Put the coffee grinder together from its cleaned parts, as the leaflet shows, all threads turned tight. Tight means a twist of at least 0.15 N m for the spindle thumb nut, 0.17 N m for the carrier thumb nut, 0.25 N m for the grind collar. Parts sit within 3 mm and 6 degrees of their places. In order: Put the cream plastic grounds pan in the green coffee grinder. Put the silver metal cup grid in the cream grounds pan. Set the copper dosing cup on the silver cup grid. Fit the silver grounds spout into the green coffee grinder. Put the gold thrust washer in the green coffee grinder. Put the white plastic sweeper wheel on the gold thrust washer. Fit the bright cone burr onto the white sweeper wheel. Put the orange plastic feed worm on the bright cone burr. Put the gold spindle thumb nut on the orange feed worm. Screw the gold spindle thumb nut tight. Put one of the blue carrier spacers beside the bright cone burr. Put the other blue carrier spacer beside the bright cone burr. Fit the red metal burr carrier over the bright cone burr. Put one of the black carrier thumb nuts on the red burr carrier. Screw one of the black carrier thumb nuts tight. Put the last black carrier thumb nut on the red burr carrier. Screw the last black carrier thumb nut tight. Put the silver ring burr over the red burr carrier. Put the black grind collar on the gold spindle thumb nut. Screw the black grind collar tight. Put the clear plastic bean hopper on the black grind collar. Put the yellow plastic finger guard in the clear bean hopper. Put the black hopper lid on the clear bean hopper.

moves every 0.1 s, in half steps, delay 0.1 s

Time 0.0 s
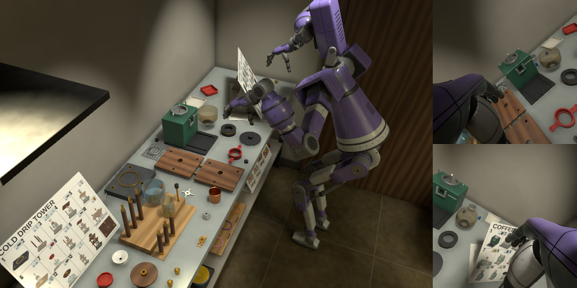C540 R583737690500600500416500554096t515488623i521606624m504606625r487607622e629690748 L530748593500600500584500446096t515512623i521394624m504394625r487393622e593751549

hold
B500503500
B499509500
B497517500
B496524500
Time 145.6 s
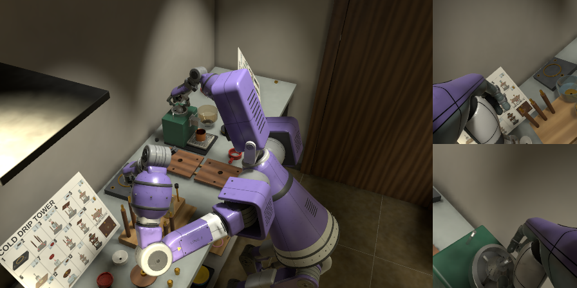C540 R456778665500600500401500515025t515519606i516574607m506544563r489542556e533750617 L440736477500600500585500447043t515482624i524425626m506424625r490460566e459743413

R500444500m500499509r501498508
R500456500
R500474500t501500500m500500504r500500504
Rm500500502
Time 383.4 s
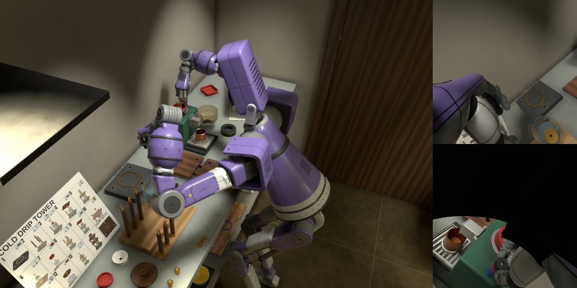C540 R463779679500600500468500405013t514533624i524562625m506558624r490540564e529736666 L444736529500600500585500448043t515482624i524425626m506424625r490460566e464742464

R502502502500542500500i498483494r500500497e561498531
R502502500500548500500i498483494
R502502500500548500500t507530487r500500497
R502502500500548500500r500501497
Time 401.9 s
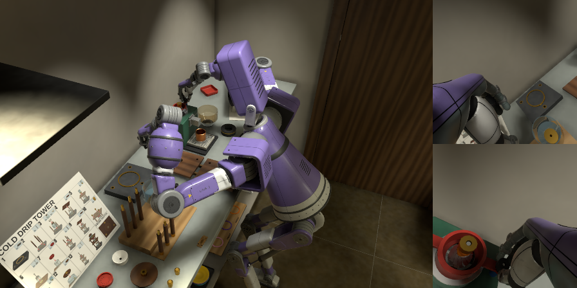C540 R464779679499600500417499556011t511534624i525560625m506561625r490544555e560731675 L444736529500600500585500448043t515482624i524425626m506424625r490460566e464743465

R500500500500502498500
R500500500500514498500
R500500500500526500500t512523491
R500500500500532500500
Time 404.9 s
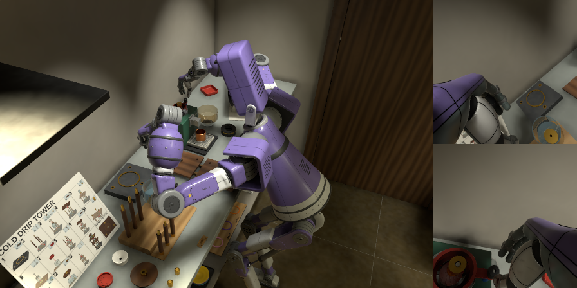C540 R464770679500600500433500574028t515525624i524569626m506568625r490540566e555727674 L444736529500600500585500448043t515482624i524425626m506424625r490460566e464743465

R485484541500476500500t500486500i500513500m500514500
R482486552500468500500t500483500i500517500m500517500
R482494552500464500500t500485500i500515500m500515500
R484512547500464500500t500490500
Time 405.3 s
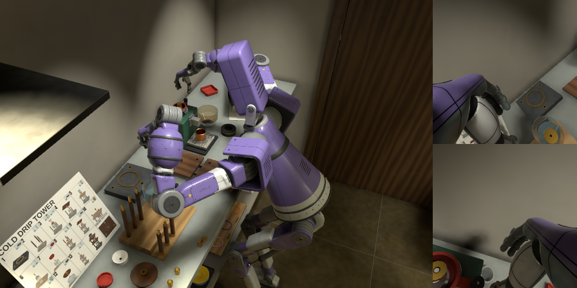C540 R460768690500600500416501555067t515506625i524588626m506588626r490540566e555728674 L444736529500600500585500448043t515482624i524425626m506424625r490460566e464743465

R485530539500464500500
R487542535502464502500
R489550533502464502500
R490558529500464500500
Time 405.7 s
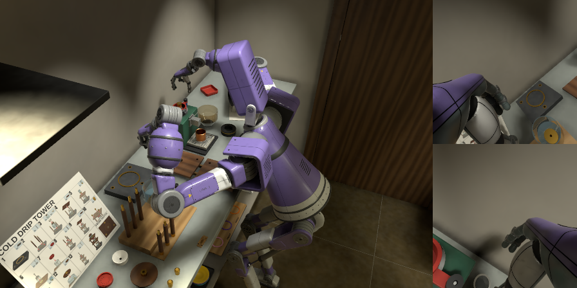C540 R457776697500600500406500533072t515503625i524590626m506590625r490540566e553732674 L444736529500600500585500448043t515482624i524425626m506424625r490460566e464743465

R490562527500462500500
R490566527500462502500
R490568527500464502500
R492578527502466500500e453536488
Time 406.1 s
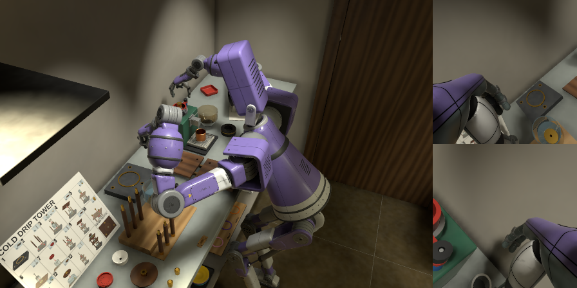C540 R455790703500600499400500506072t515503625i524590626m506591625r490540566e546740673 L444736529500600500585500448043t515482624i524425626m506424625r490460566e464743465

R492586523502468500500e444542481
R495590514502478500500e450548482
R499592508500488500500e462548479
R500574504
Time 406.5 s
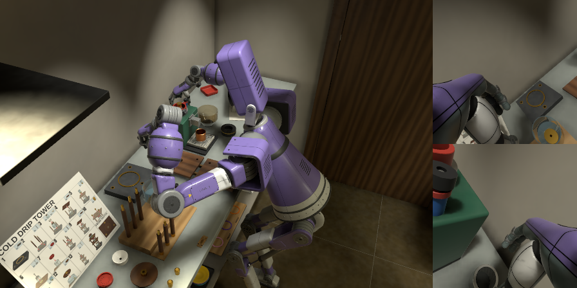C540 R454810706500600499401500489072t515503625i524590626m506591625r490540566e535750669 L444736529500600500585500448043t515482624i524425626m506424625r490460566e464743465

R500550502
R500526500
R500508500
hold
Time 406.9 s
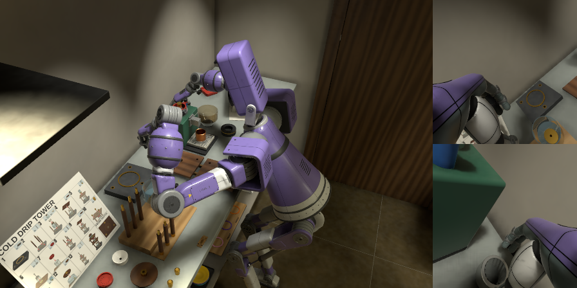C540 R454817706500600500401500488072t515503625i524590626m506591625r490540566e533753667 L444736529500600500585500448043t515482624i524425626m506424625r490460566e464743465

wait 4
R498498500
hold
hold
hold
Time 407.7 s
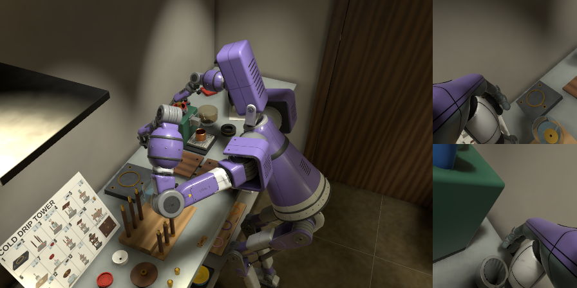C540 R454816706500600500401500489072t515503625i524590626m506591625r490540566e533753667 L444736529500600500585500448043t515482624i524425626m506424625r490460566e464743465

R498518500
R496534500t500502500i500499500m500497500
R498540500t500504500i500496500m500495500
R500534500t500504500
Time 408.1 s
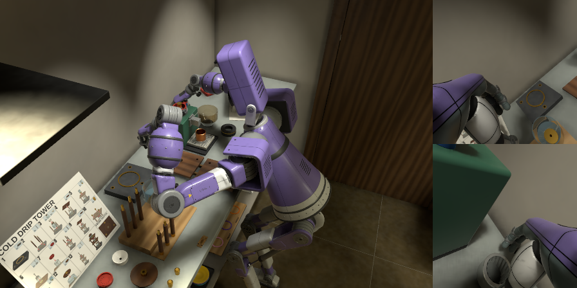C540 R453822706500600500401500488069t515505625i524589626m506588625r490540566e530757665 L444736529500600500585500448043t515482624i524425626m506424625r490460566e464743465

R500520500t500504500i500496500m500495500
R500506500t500504500i500496500m500495500
Rt500504500i500496500m500495500
Rt500504500i500496500m500495500
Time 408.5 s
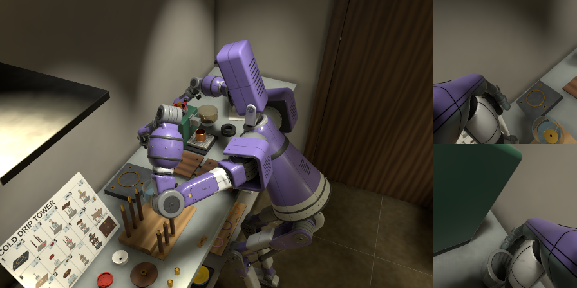C540 R453825706500600500401500489059t515509625i524584626m506582626r490540566e528758664 L444736529500600500585500448043t515482624i524425626m506424625r490460566e464743465

Rt500504500i500496500m500495500
Rt500504500i500495500m500499500
Rt500499500i500495500
Rt500501500i500500499m500498500
Rt500508499i499497499m500494498r500500499
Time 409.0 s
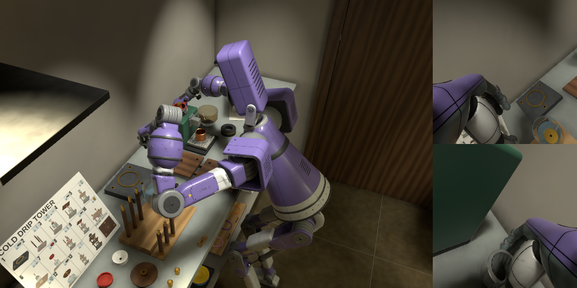C540 R453825706500600500401500489054t515511625i524580625m506580626r490540566e528758664 L444736529500600500585500448043t515482624i524425626m506424625r490460566e464743465

Rt501517498i499494499m500491498r500500497
Rt501522497i499490499m500490497
R500500500r500500497
R500496500t502521497i499489499m500488498r500500497
R500480500
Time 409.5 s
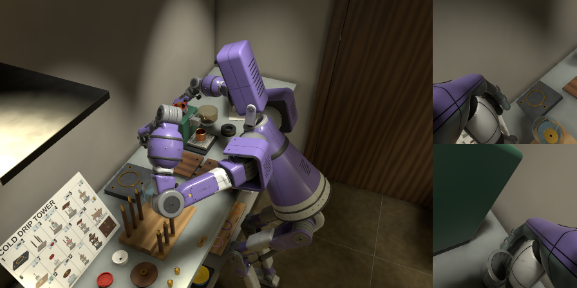C540 R453825706500600500401500489051t515513624i524579625m506579625r490541562e528758664 L444736529500600500585500448043t515482624i524425626m506424625r490460566e464743465

R498458500r500500497
R500430500r500501497
R500406500
R500392500500502500500e532442519
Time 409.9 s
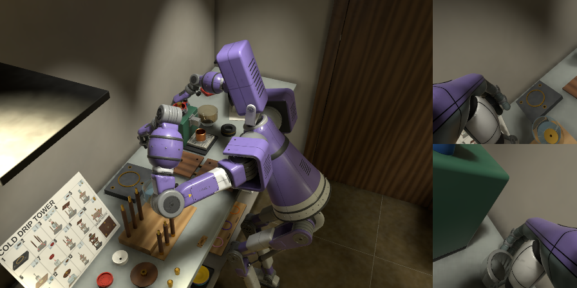C540 R453811707500600500401500489051t516513624i524579625m506578626r490541558e534751668 L444736529500600500585500448043t515482624i524425626m506424625r490460566e464743465

R500390498500504500500t500522496r500501498e523440516
R502392500500506500500e521446510
R500390500500508500500e516448505
R500388494500510500500e516448503
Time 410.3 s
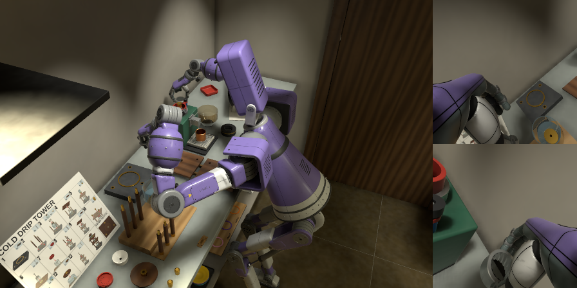C540 R453787707500600500400500493051t515513624i524579625m506579626r490542556e539739671 L444736529500600500585500448043t515482624i524425626m506424625r490460566e464743465

R501390482498512500500e522450502
R504406455498512500500e533458507
R506426429500514500500e549466510
R507452409500514500500e547476510
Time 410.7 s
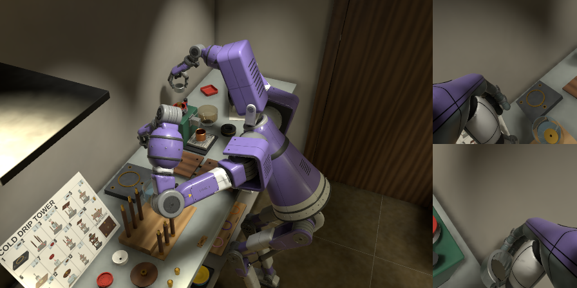C540 R454769700500600500400500501051t515513624i524579625m506579626r490542556e546730673 L444736529500600500585500448043t515482624i524425626m506424625r490460566e464743465

R508474397500512500500e545480506
R509488391498510500500
R509494391498510500500
R508504401498510500500
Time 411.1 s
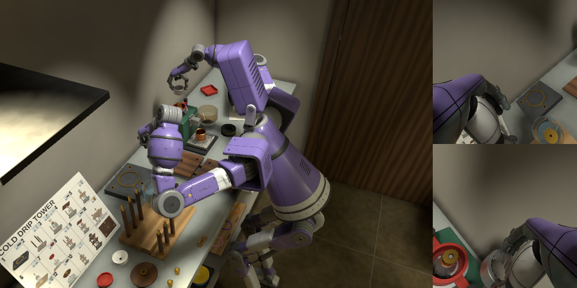C540 R456764678500600501401500511051t515513624i524579625m506579626r490542556e554727674 L444736529500600500585500448043t515482624i524425626m506424625r490460566e464743465

R507514417498508500500
R504528453498504498500
R501536484
R500526498
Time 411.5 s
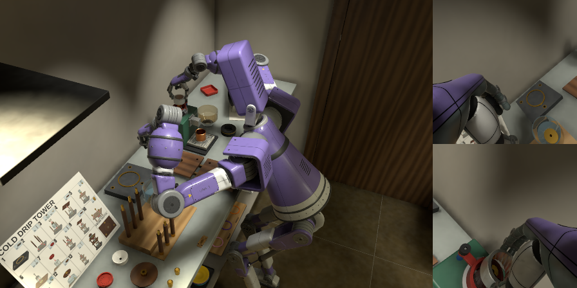C540 R457768663500600500401500515051t515513624i524579625m506579626r490542556e554728674 L444736529500600500585500448043t515482624i524425626m506424625r490460566e464743465

R500508500
hold
hold
R498500502499500490500t502521497m499489497r500501500
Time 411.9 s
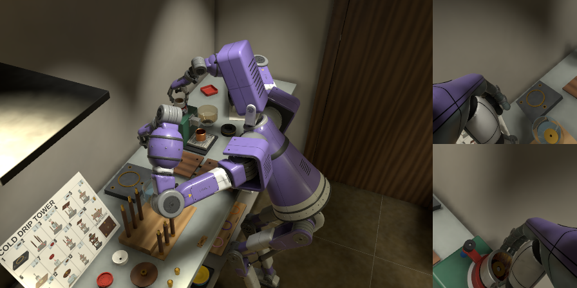C540 R457771663500600500401500515051t515513624i524579625m506579626r490542556e554728674 L444736529500600500585500448043t515482624i524425626m506424625r490460566e464743465

R494504502496500480500
R494506500497500484500
R498506500
R500504500502500504500
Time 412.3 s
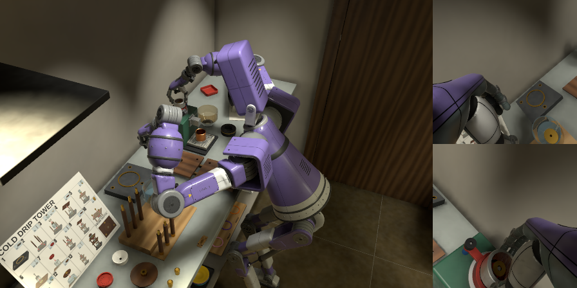C540 R456772663510599498402510515051t515513624i523579625m506578626r490543556e549727673 L444736529500600500585500448043t515482624i524425626m506424625r490460566e464743465

R500500500503500508500e510494501
R500500500501500510500e514498503
R502500498501500512500
R506506500501500510500
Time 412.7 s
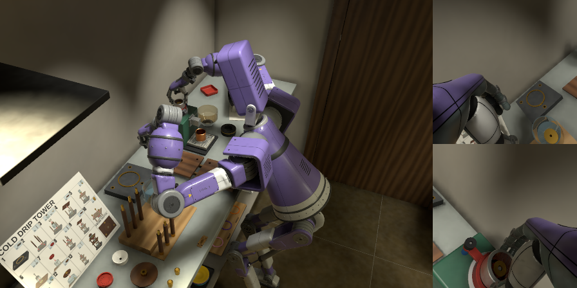C540 R456773664504600499401504515051t515513624i523579625m506578626r490543556e553728674 L444736529500600500585500448043t515482624i524425626m506424625r490460566e464743465

R504508500500500506500
hold
hold
R502498500
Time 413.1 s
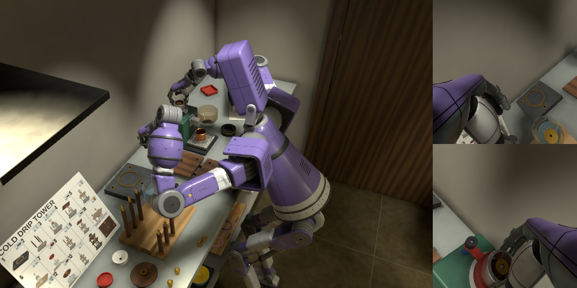C540 R456774663500600500401500515051t515513624i523579625m506578626r490543556e554729674 L444736529500600500585500448043t515482624i524425626m506424625r490460566e464743465

Rt500522497i500490499
R500500500
R500506498
R500514500t500516498i499493499m500492498
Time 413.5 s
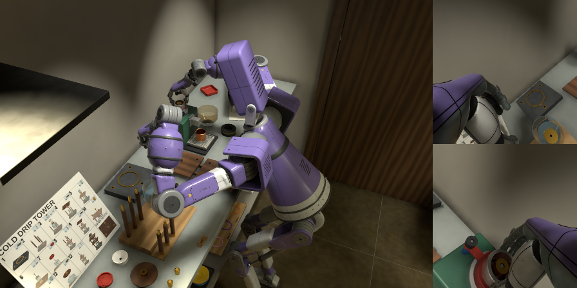C540 R457774663500600500401500515051t515513625i524579625m506578626r490543556e554729674 L444736529500600500585500448043t515482624i524425626m506424625r490460566e464743465

R500512500t500506500i500498500m500497500
Rt501500500i500501500m500501500
Rt501499500i500502500
R500500500500500500500t500499500i500502500m500502500
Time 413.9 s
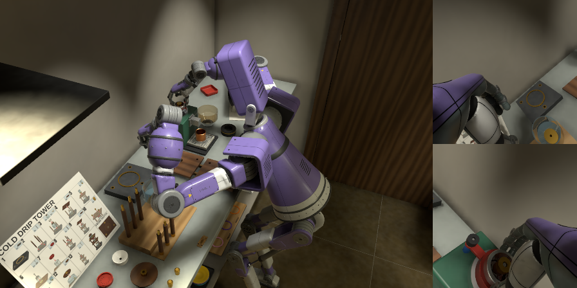C540 R457776663500600500401500515053t515511625i524580625m506579626r490543556e554730674 L444736529500600500585500448043t515482624i524425626m506424625r490460566e464743465

Rt500498500i500502500m500503500
Rt500496500i500504500m500504500
Ri500503500
R500498500t500499500m500503500r500498504
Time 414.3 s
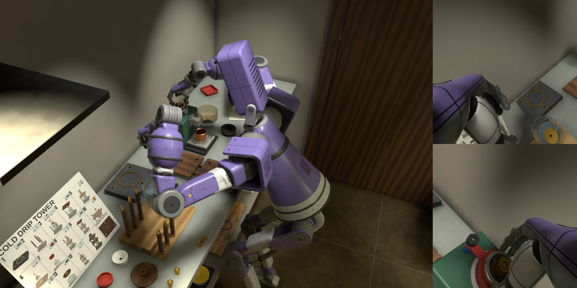C540 R457776663500600500401500515059t515509625i524583625m506583626r490543556e554730674 L444736529500600500585500448043t515482624i524425626m506424625r490460566e464743465

R500484500r500499505
R500468500r500499505
R500456500t500501500r500499505
R500452500m501500500r500499505
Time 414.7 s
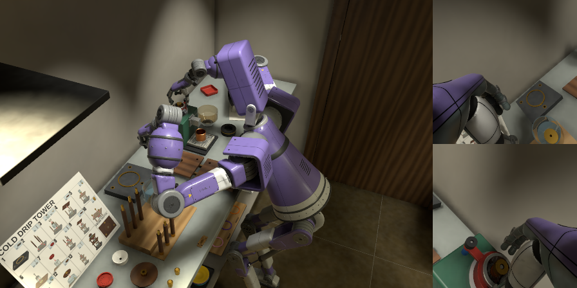C540 R457771663500600500401500515061t515508625i524584625m506585626r490542561e554728674 L444736529500600500585500448043t515482624i524425626m506424625r490460566e464743465

R500460500r500499504
R500470500
R500482500
hold
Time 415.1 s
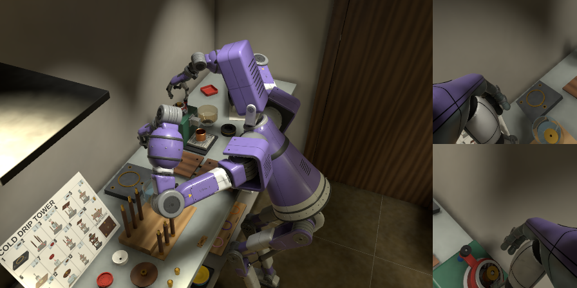C540 R457763663500600500401500515061t515508625i524584625m507585626r490541566e554726674 L444736529500600500585500448043t515482624i524425626m506424625r490460566e464743465

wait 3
R500502500
hold
R500502500
hold
hold
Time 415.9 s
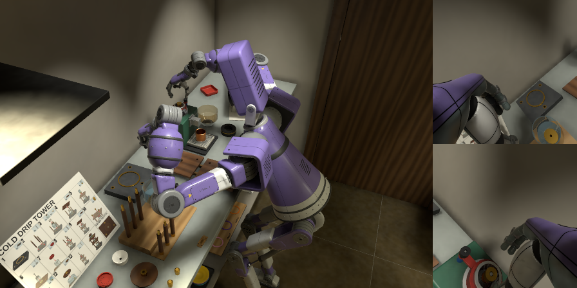C540 R457763663500600500401500515061t515508625i524584625m507585626r490541566e554726674 L444736529500600500585500448043t515482624i524425626m506424625r490460566e464743465

hold
R515488493500502500500 L507520517500510500500t500505500i500494500m500494500e509498487
R535474483e528488502 L517540535500522500500t500511500i500488500m500489500e516498479
R552460472500504500500 L526556548500530500500t500516500i500484500m500484500e514506481
R563450465500504500500 L531568558500536500500t501518500i500483500m500483500
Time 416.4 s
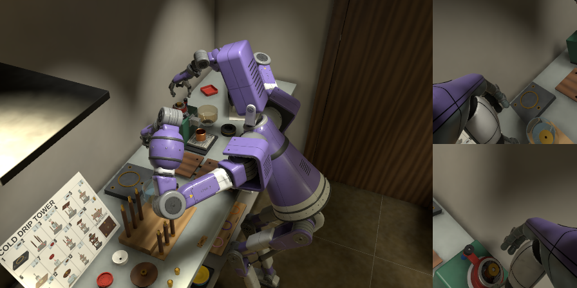C540 R463758660500600500401500517061t515509625i524584625m507585626r490541566e559724674 L448744535500600500577500436062t514492624i524414626m506414625r490460566e466743462

R567448464500504500500 L531572562500538500500t501517500i500484500m500482500
R569446464500506500500 L531572564502538500500t500512500i500491500
R569448464500506498500 L529570562502536500500i500494499
R567448464500504498500e524504500 L527564556500534500500
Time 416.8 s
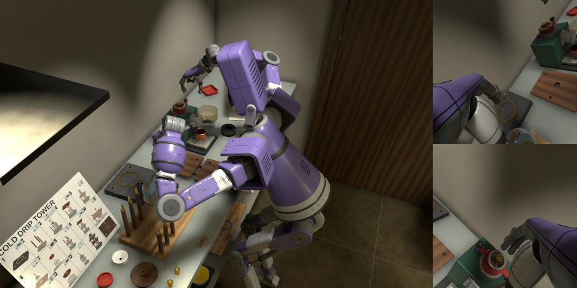C540 R478747652499600501402499521061t515509625i524584625m507585626r490541566e568724674 L454759549500600500557500418095t515509624i524400626m506397625r490460566e464751465

R563450465498504498500e514508501 L524554546500528500500t500501500
R556458469498504498500e510506501 L517536531502520500500
R544466476500504498500 L507518515
R533476483
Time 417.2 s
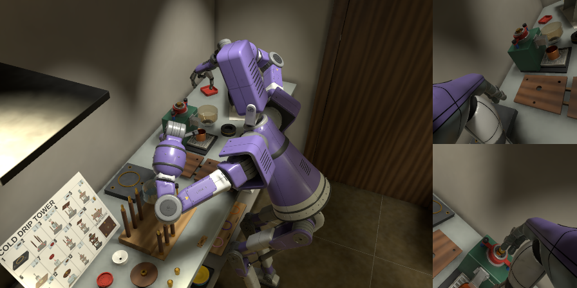C540 R490738646499600501403499524061t515509625i524584625m507585626r490541566e571725674 L458768556500600500543500410096t515510624i524399626m506396625r490460566e463757469

R515488491 L500500500500500500500
hold
R500500500
hold
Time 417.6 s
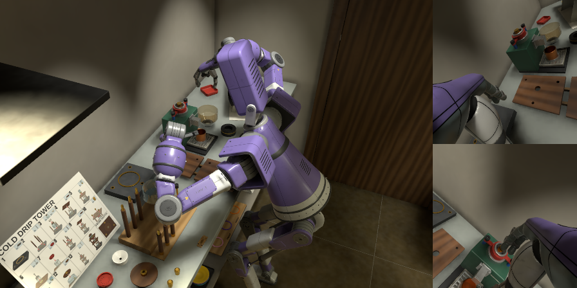C540 R492736644500600500403500525061t515509625i524584625m507585626r490541566e572724674 L458768556500600500543500410096t515510624i524399626m506396625r490460566e463757469

hold
B500499500
B499496500
B499492500
B499489500
B499486500
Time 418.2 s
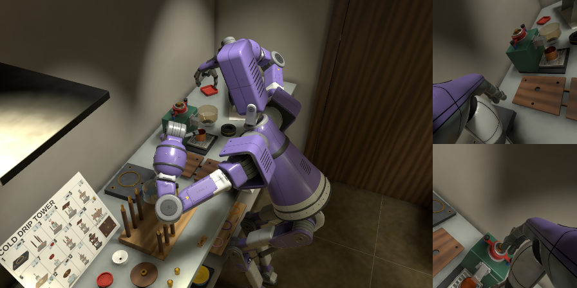C540 R493736646500600500403500524061t515509625i524584625m507585626r490541566e573724677 L459768558500600500543500410096t515510624i524399626m506396625r490460566e465757471

B498483500
B498480500
B498477500
B498475500
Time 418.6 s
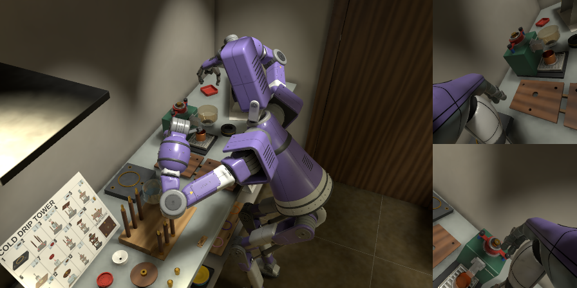C540 R498736654500600500403500524061t515509625i524584625m507585626r490541566e577724684 L464768566500600500543500410096t515510624i524399626m506396625r490460566e469757479

B497472500
B497470500
B497468500
B497466499
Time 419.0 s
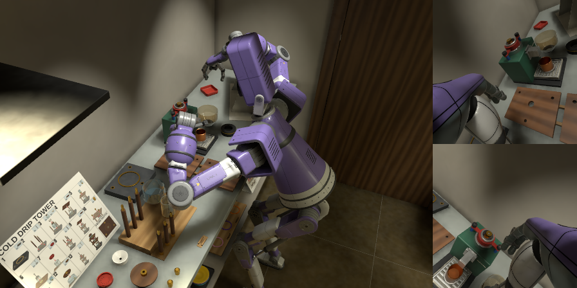C540 R504736666500600500403500524061t515509625i524584625m507585626r490541566e584724695 L470768577500600500543500410096t515510624i524399626m506396625r490460566e475757490

B497465499
B497463500
B497462500
B496462500
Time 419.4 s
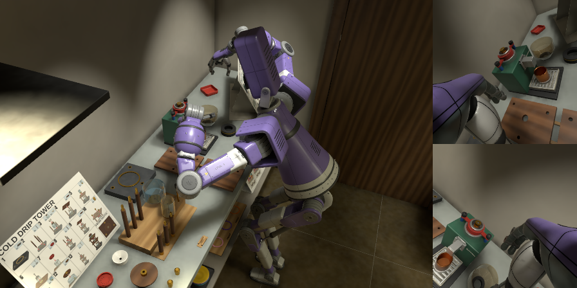C540 R511736678500600500403500525061t515509625i524584625m507585626r490541566e591724710 L476768590500600500543500410096t515510624i524399626m506396625r490460566e482757505

B496461500
B496461500
B497461500
B497462500
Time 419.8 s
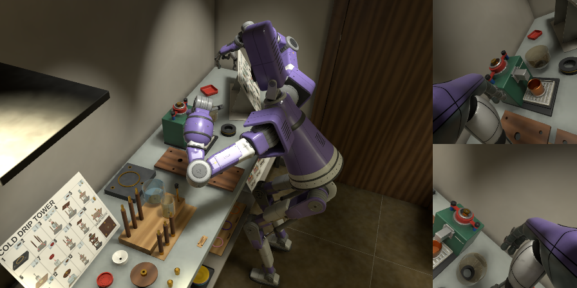C540 R519736693500600500403500525061t515509625i524584625m507585626r490541566e599724725 L485768605500600500543500410096t515510624i524399626m506396625r490460566e490757520

B496462500
B496463500
B497463500
L500500502 B497465499
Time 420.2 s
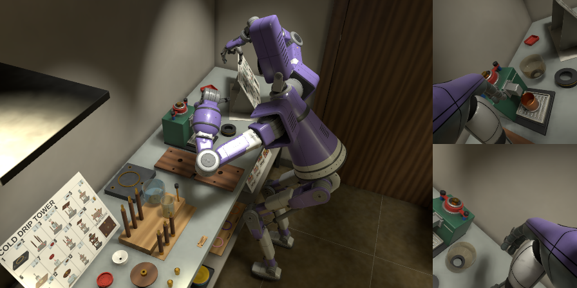C540 R528736710500600500403500525061t515509625i524584625m507585626r490541566e607724739 L493768621500600500543500410096t515510624i524399626m506396625r490460566e498757534

B497466499
B497468500
B497471500
B497473500
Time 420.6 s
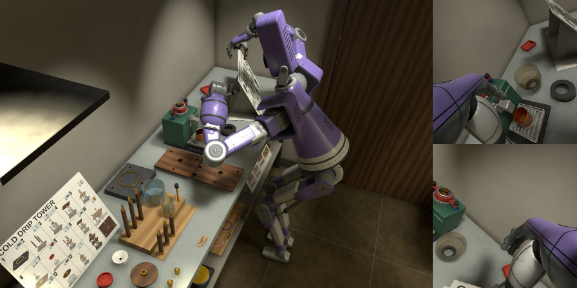C540 R534736721500600500403500525061t515509625i524584625m507585626r490541566e614724752 L499768633500600500543500410096t515510624i524399626m506396625r490460566e505757547

B498475500
B498477500
B498480500
B499483500
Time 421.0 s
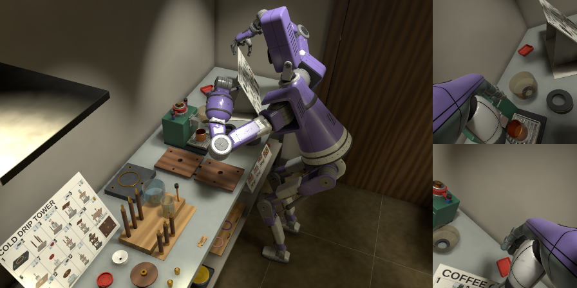C540 R539736731500600500403500525061t515509625i524584625m507585626r490541566e619724761 L504768643500600500543500410096t515510624i524399626m506396625r490460566e510757556

B499485500
B499488500
B499492500
B499496500
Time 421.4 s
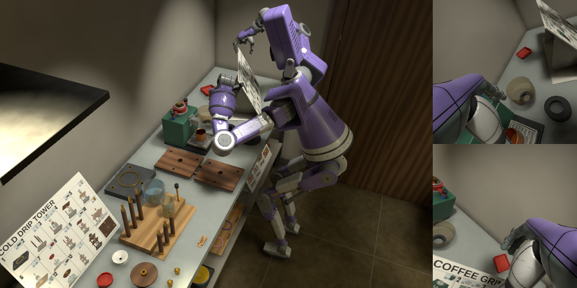C540 R542736736500600500403500525061t515509625i524584625m507585626r490541566e622724765 L507768648500600500543500410096t515510624i524399626m506396625r490460566e512757561

hold
hold
hold
hold
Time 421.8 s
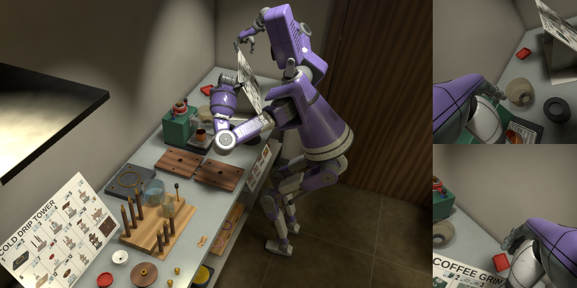C540 R542736736500600500403500525061t515509625i524584625m507585626r490541566e622724765 L508768648500600500543500410096t515510624i524399626m506396625r490460566e512757561

L507516515500508500500
L517536533500518500500
L524552548500528500500
L527560556500532500500
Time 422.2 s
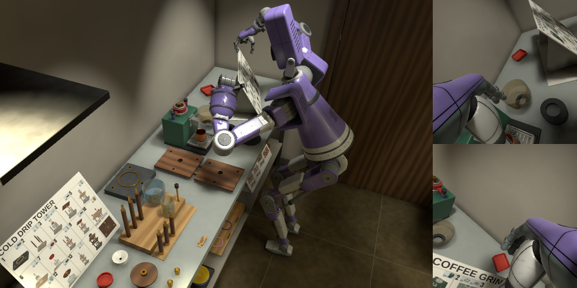C540 R542736736500600500403500525061t515509625i524584625m507585626r490541566e622724766 L510773653500600500534500406096t515510624i524399626m506396625r490460566e511761565

L529564558500534500500
L531566560500536500500
L529566560500536500500
L527564558500534500500
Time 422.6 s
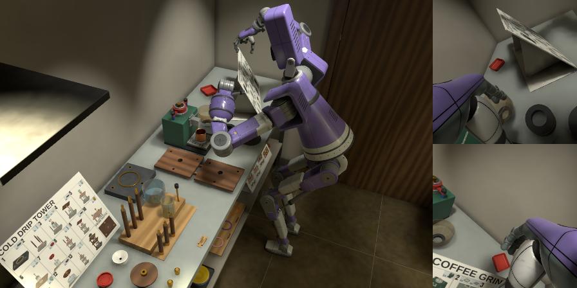C540 R542736736500600500403500525061t515509625i524584625m507585626r490541566e622724766 L516787666500600499508499400096t515510624i524399626m506396625r490460566e510771576

L527574554502530500500
L522582544502526500500
L514584527500516500500
L507582511500506500500
